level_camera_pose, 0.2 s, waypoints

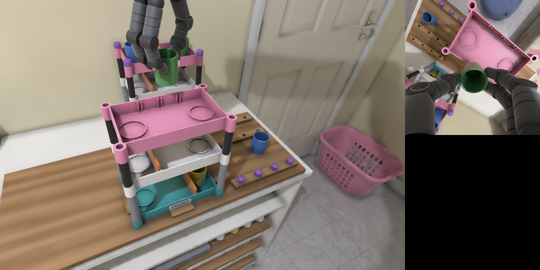R -61 202 468, 0 100 1, -53 1 -85, 40, tips 0 -31 176, 15 32 178, -15 31 178. Base. Camera 577, 4 66 75, 100 -6 0
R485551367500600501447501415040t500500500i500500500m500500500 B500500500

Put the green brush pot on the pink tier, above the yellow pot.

R495550364501600501445501417025t500513496i500488497m500489497
